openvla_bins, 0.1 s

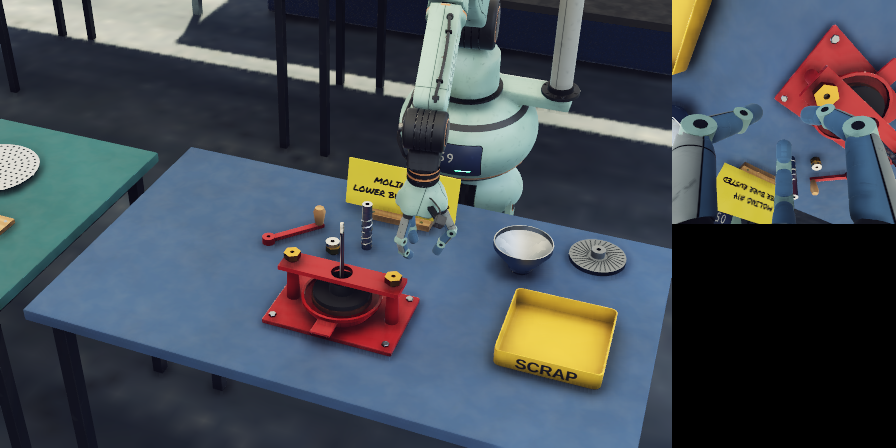R 158 41 1865, 0 82 58, -97 -13 19, 43, tips 0 -33 146, 24 14 146, -24 14 146. Base. Camera 2047, 0 -82 -57

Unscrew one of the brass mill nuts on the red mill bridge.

117 133 123 128 134 132 52 128 130 128 129 128 128 128 128 128 128 128 128
